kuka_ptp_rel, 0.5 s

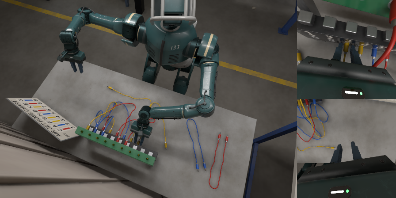R joints 121 97 -97 119 -85 94 13, 361 -432 1033, 32 6 -95, 17 -99 0, 28. L joints 87 16 -105 88 -133 67 86, 588 28 857, 63 1 -78, -2 -100 -2, 25. Torso joints 348. Base. Camera 742 191 1935, -36 -18 -91, -37 93 -3

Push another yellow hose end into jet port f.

L: PTP_REL {A1 1.23, A2 1.06, A3 0.64, A4 3.78, A5 0.42, A6 2.39, A7 1.21}
L: GRIP(28.5)
